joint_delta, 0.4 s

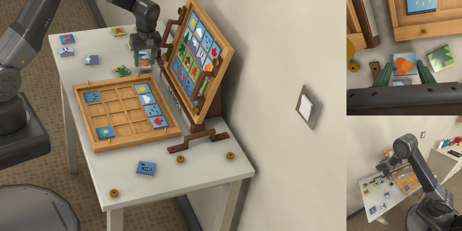R joints -15 52 74 0 53 119, 629 81 862, 0 0 -100, -97 24 0, 53. Torso joints 455. Base. Camera -175 -1270 2019, 43 60 -67, 85 -52 8

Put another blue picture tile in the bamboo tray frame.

R484413598494490224490 B500500500
